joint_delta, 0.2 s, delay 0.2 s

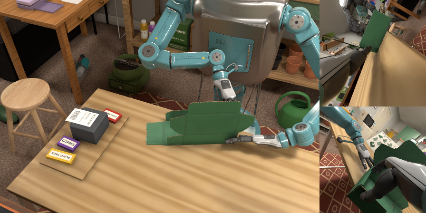R joints 76 15 -94 123 11 -80 76, 421 86 795, 21 17 -96, 79 55 27, 75, tips 15 2 124, 21 92 126, 4 92 125. L joints 32 46 -32 89 111 -45 -99, 542 207 704, 44 -34 -83, -9 90 -42, 28, tips 56 -104 74, 26 -140 101, 4 -153 102. Torso joints 186. Base. Camera 1398 247 1728, -66 -32 -68, -42 91 -2

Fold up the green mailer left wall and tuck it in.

R498498499491500505498501t500500500i499499500m500500500 L506493490507488502510501t500500500i500497496 B500500500
